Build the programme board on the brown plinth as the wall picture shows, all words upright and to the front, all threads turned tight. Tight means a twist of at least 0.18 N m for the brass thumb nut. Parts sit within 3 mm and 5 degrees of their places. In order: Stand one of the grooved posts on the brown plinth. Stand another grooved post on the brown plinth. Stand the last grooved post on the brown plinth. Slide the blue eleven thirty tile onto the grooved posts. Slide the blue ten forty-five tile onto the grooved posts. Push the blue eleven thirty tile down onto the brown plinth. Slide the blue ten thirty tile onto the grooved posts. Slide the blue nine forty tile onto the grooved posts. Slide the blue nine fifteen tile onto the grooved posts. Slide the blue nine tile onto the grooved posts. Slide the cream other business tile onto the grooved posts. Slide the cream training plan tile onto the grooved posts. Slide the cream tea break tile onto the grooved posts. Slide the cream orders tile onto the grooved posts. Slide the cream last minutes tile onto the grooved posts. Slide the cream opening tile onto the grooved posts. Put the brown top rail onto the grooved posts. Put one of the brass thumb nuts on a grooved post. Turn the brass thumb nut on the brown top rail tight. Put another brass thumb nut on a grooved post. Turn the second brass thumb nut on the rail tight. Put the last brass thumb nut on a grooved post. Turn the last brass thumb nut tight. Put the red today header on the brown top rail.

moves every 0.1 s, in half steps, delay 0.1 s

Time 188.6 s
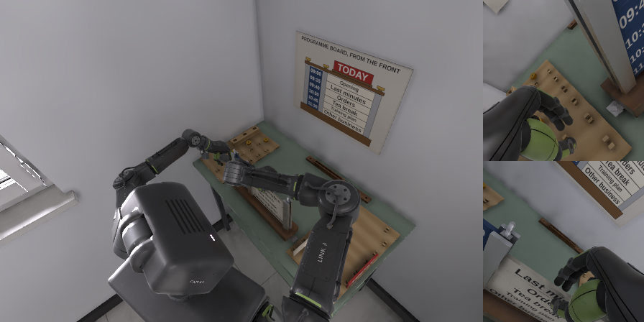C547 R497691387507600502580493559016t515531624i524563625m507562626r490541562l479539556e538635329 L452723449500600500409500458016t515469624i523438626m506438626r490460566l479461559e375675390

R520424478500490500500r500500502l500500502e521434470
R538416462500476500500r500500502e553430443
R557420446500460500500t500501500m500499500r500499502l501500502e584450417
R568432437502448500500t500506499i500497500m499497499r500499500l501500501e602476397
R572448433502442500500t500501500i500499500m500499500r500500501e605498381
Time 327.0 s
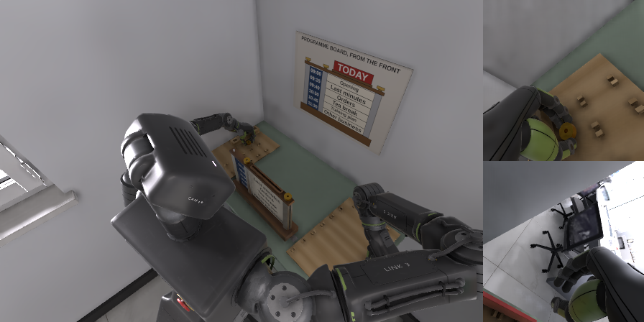C547 R569703316472592474552492415013t515533624i524561625m506560625r490540566l479539560e579620287 L479733492500600500420500440019t515469624i524436626m506435625r490460563l479461557e419653423

Lr500500497l501500497
Lr500500497
Lt502486496r500500497l500500498
hold
L500494496r500499497l500499498
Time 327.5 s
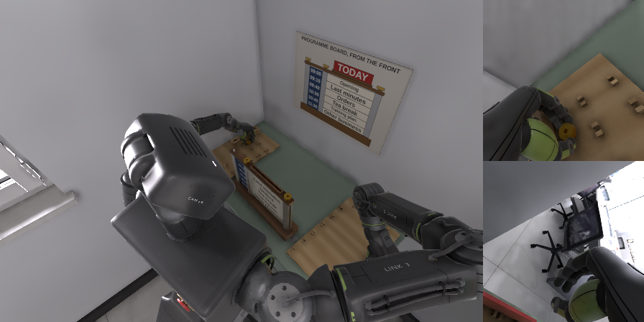C547 R569703316472592474552492415013t515533624i524561625m506560625r490540566l479539560e579620287 L479733492500600500420500440019t515470624i524436625m506436625r490460560l479461554e419653423

L500480498
L498462498
L498436496502498500500r499499499l500499499e473452513
L495414494500494500500e465434513
L493394489500484500500e459414512
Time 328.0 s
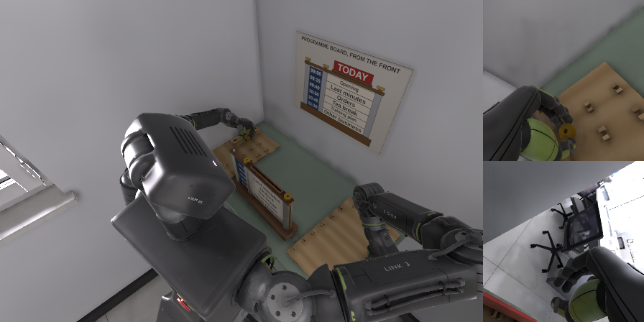C547 R569703316472592474552492415013t515533624i524561625m506560625r490540566l479539560e579620287 L479721492501600500421500438019t515470624i524436625m506436625r490459557l479459552e413643425

L488382479500474500500r500499499l500499499e448408505
L485378465500466500500e445408495
L479384452498462500500
L476392436498462500500
L472406420498462500500
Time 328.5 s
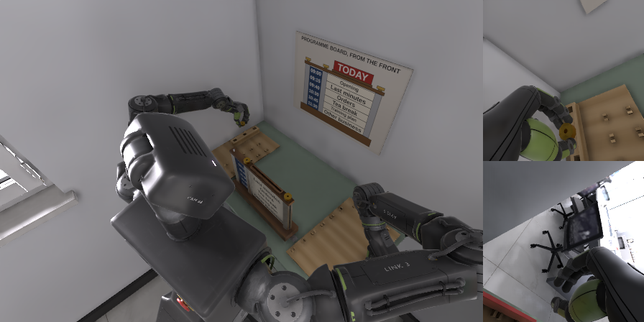C547 R569703316472592474552492415013t515533624i524561625m506560625r490540566l479539560e579620287 L475691481501600500443500418019t515470624i524436625m506436625r490458556l478458551e397621424

L475418406498462500500
L478430396498464500500
L481438389498464502500e477476486
L487444385498462502500e491470491
L490448380498464500500e508468495
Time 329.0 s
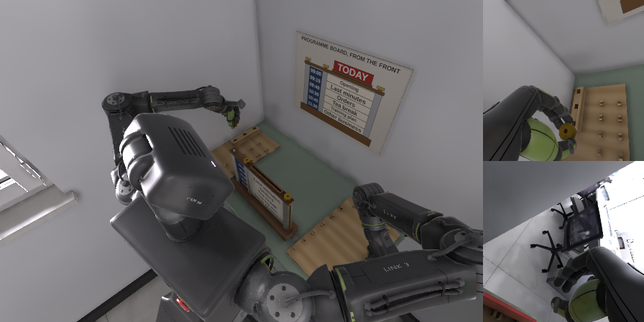C547 R569703316472592474552492415013t515533624i524561625m506560625r490540566l479539560e579620287 L469672453502600500474500403019t515470624i524436625m506436625r490458556l478458551e386613419

L494454382498468502500
L498462394498476502500
L501474407496484502500
L503488431
L504504455
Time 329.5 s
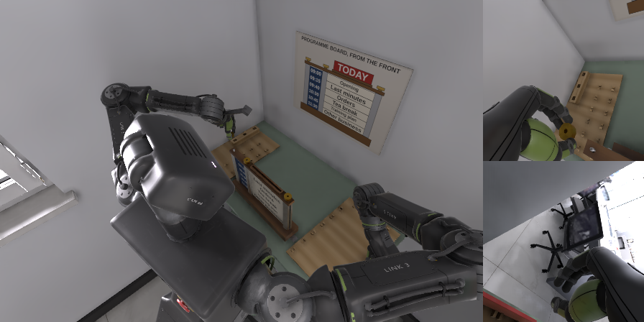C547 R569703316472592474552492415013t515533624i524561625m506560625r490540566l479539560e579620287 L469664427501600499494499400019t515470624i524436625m506436625r490458556l478458551e391606419

L502520478
L499526492
L498518496
hold
L500498498
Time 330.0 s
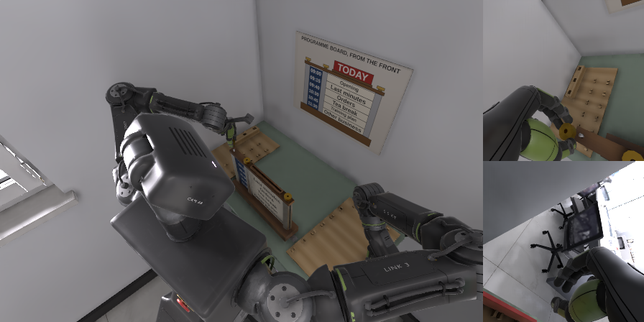C547 R569703316472592474552492415013t515533624i524561625m506560625r490540566l479539560e579620287 L469668425501600498493498400019t515470624i524436625m506436625r490458556l478458551e393608420

hold
hold
hold
L498498500t503486496i498508498r500499499
hold
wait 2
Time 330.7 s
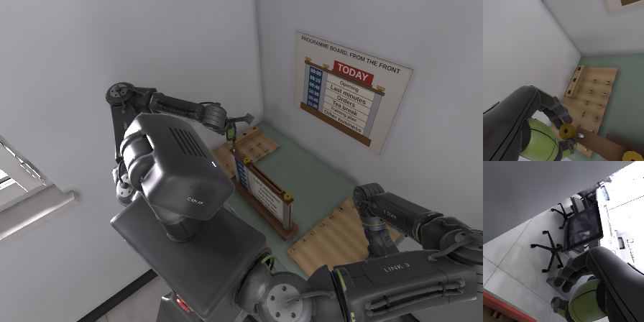C547 R569703316472592474552492415013t515533624i524561625m506560625r490540566l479539560e579620287 L469668425501600498493498400019t516470624i523436626m506436625r490457556l478458551e393608420

L498508498502498498500
L500520498502498496500e500504502
L500528500501500494500
L500528500503500494500
L498522498
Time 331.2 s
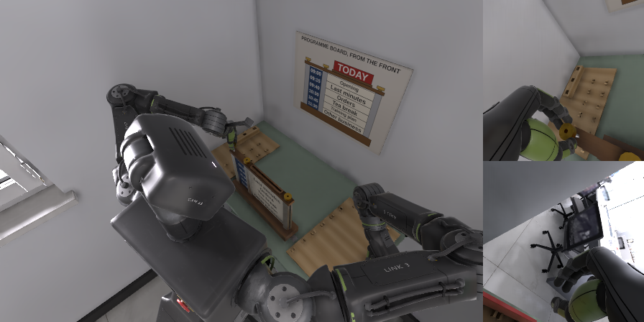C547 R569703316472592474552492415013t515533624i524561625m506560625r490540566l479539560e579620287 L469675425505600500494500400019t516470624i523436626m506436625r490457556l478458551e393610420

L498514498
L500508498
L500506498
hold
Lt501486496i499508497m500505498
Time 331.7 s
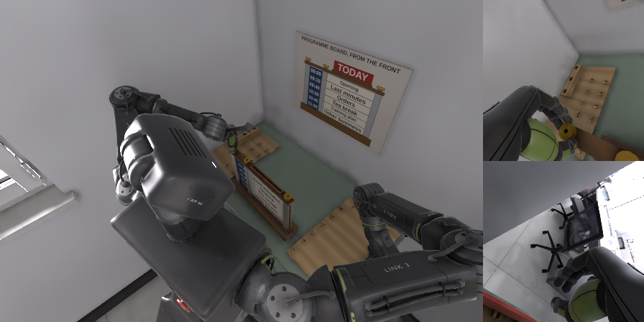C547 R569703316472592474552492415013t515533624i524561625m506560625r490540566l479539560e579620287 L469677425505600500494500400018t516470624i523436626m506437625r490457556l478458551e394611421

hold
hold
L498500500500536500500
L498500500500572500500
L494500499500586500500e404532463
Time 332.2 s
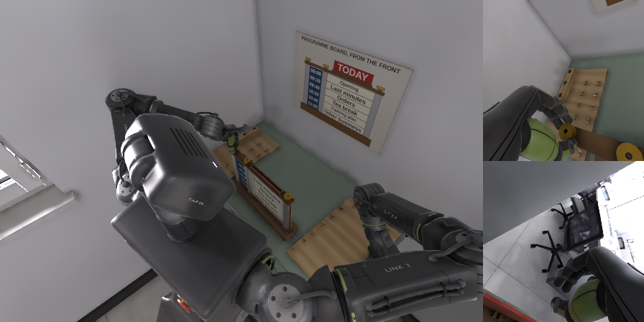C547 R569703315472592474552492415013t515533624i524561625m506560625r490540566l479539560e579620287 L469677425505600498469500405018t516470624i523436625m506437625r490457556l478458551e385615418

L496500498502590500500
L498500500502588500500
L498500500500582500500
L498500500500578500500t499486496
L498500500500574498500
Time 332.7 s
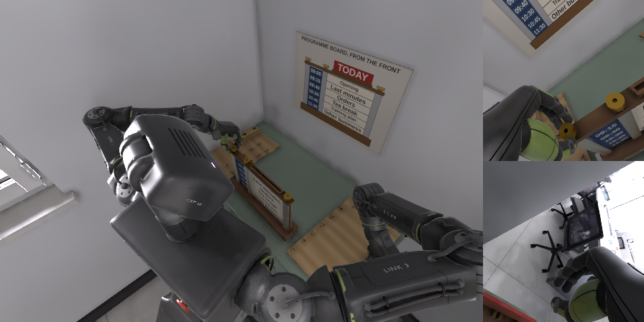C547 R569703316472592474552492415013t515533624i524561625m506560625r490540566l479539560e579620287 L469676425503600496411501454019t516470624i524436625m506437625r490457556l478458551e370622411

L498500500500574498500
L498500500500574500500
L500500500500576500500e526504520
L500500500500584500500e539516528
L500500500500594500500
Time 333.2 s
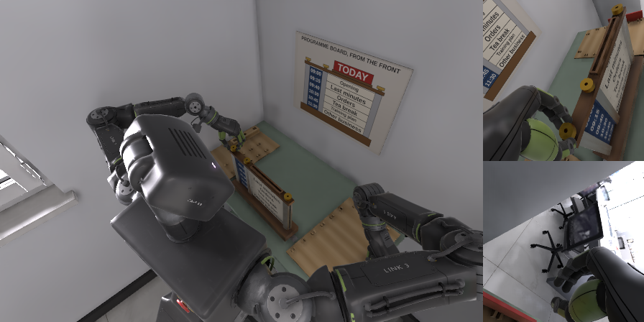C547 R569703315472592474552492415013t515533624i524561625m506560625r490540566l479539560e579620287 L469677426500600496405502531018t515469624i524436625m506436625r490457556l478458551e375624414

L500500498498596500500
L500498498498592500500t500488497
L500498498500572500500t500494498i499504499m500503499
L500500498500542500500t501500500i500499500m500500499
L500498496500518500500t500502500i500497500m500498500
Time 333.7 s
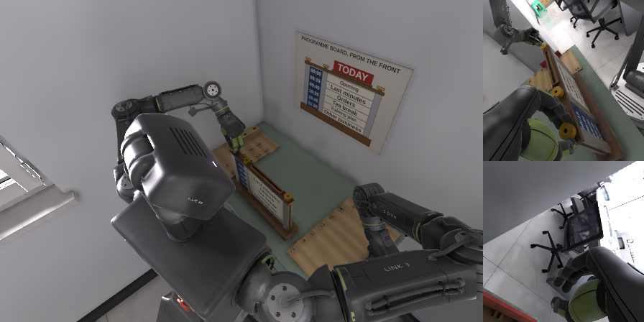C547 R569703316472592474552492415013t515533624i524561625m506560625r490540566l479539560e579620287 L469677426498600496440502580020t515470624i523435625m505436625r490457556l478458551e390624422

L498498496500506500500t500504500i500496500m500496500
hold
Lt500502500i500499500
Lt500501500r500501502l500501501
L500494498500476500500t500501500r500502506l501502505
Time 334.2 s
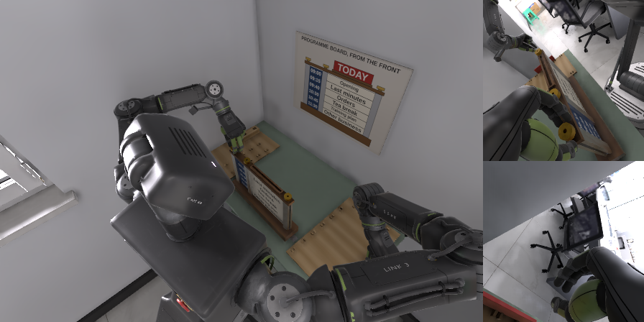C547 R569703316472592474552492415013t515533624i524561625m506560625r490540566l479539560e579620287 L469677426498600496440502580028t515474624i524432625m506432625r490458557l478459551e391624422

L500490498502436500500m501500500r500501505l500501504
L496488498504412500500r500501503l500501503
L496488496504406500500r500502503l501502503
L498492496504408500500i500499500r500502504l501502503
L500494496504412500500r500501503
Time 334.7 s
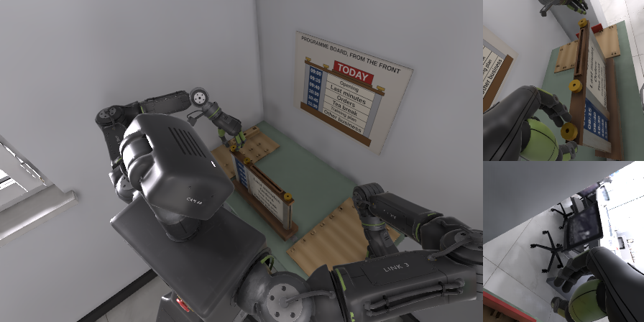C547 R569703315472592474552492415013t515533624i524561625m506560625r490540566l479539560e579620287 L469675426500600498402500521028t515475624i524432625m506432625r490461563l479462557e374625414

L502496496502416500500r500500502l500500501
L502496498502418500500r500499501l500499501
L500498498500420500500r500499501e500490498
L500498498500420500500r500499501l500499501
L500498498500416500500t500495500i500505500m500504500
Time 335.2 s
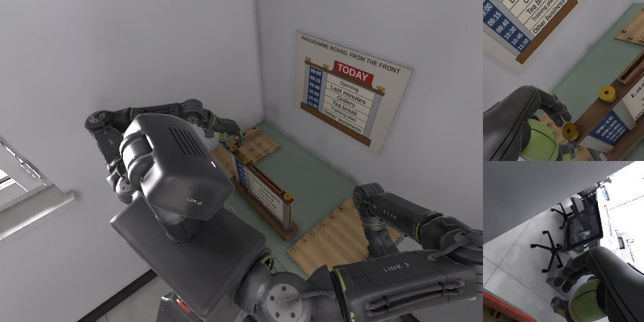C547 R569703316472592474552492415013t515533624i524561625m506560625r490540566l479539560e579620287 L469675425500600498419499442028t515475624i524431625m507432625r490460566l479461559e371624412

L502500498500410500500e550500533
L502500498500406500500i500505500m500504500
L502506498500404500500i500501499m499500500
L500508498502410500500t501495498i499502499m500501499r500500498l500500499
L500508498500466500500r500500497l501500497
